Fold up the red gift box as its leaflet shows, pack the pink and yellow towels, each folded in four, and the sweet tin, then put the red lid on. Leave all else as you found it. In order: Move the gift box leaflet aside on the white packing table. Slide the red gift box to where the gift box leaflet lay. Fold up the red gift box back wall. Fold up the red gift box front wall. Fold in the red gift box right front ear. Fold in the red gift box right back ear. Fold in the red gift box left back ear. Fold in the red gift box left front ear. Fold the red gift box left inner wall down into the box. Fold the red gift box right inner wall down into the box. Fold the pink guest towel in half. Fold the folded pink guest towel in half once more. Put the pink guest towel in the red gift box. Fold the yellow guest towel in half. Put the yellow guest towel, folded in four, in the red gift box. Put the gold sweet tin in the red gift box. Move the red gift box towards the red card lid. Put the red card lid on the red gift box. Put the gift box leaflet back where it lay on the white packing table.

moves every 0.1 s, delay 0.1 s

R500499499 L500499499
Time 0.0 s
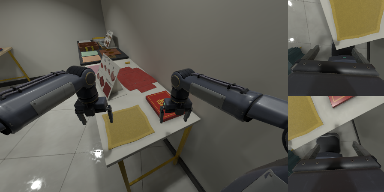C537 R535609341500600500600500509110e571540273 L447603334500600500600500509110e422540260 E495537

E509500
E532499
R500500499 E565497
E599496
E628495
E643494
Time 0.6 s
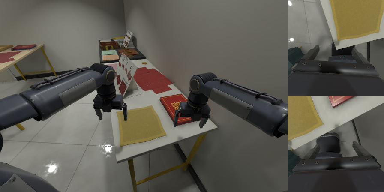C537 R557609332500600500599500489110e578540257 L469603343500600500599500489110e430540275 E506537

E646494
E635494
E610496
E575497
hold
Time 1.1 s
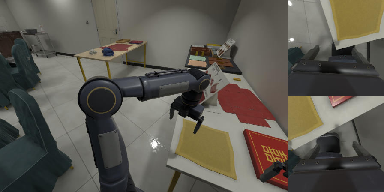C535 R610610270500600500569500427110e578541199 L550604335500600500568500427110e476540309 E547535

hold
hold
hold
hold
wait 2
B500503500
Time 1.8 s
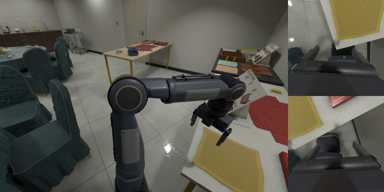C535 R614610253500600500558500418110e573541188 L565604327500600500557500418110e488541311 E555535

B500511500
B500522500
B500533500
B500543499
B500552499
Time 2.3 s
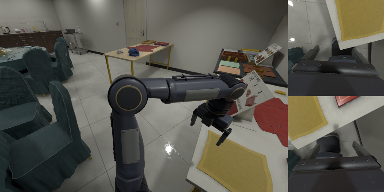C535 R614610254500600500558500418110e574541187 L564604327500600500557500418110e489541310 E555535

B500560499
B500565500
B500570499
L499500500 B500572499
B500570499
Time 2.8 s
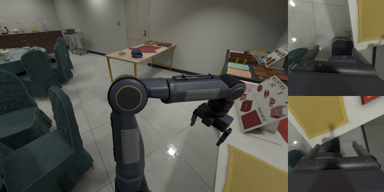C535 R614610253500600500558500418110e575541185 L565604327500600500557500418110e490541308 E555535

B500570499
B500567499
B500561500
B500553500
B500545500
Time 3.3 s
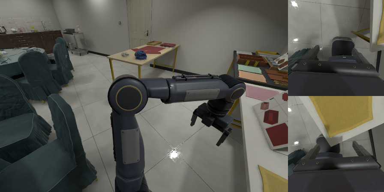C535 R614610253500600500558500418110e575541185 L565604327500600499557500418110e490541308 E555535

B500535499
B500524500
B500513500
B501506499
B502504497
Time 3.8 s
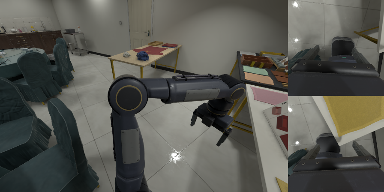C535 R615610253500600500558500418110e573541187 L565604326500600499557500418110e488541311 E555535

B504508494
B506513490
B509518486
B511523483
B513527480
